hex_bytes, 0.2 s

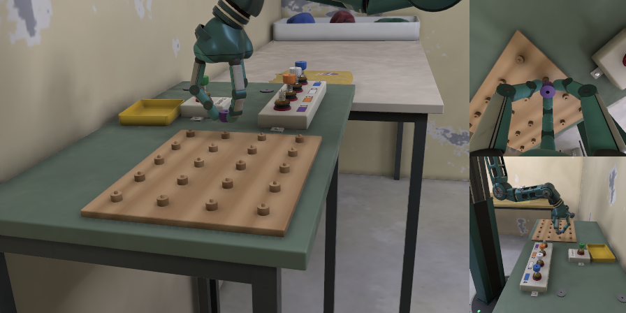R -24 234 877, 0 100 0, 100 0 -5, 22, tips 0 -19 152, 17 10 152, -17 10 152. Base. Camera 292, -1 34 94, 100 4 0

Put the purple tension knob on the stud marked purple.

8DD8C76D58048026A0F3C800800800800800800800800800800800800
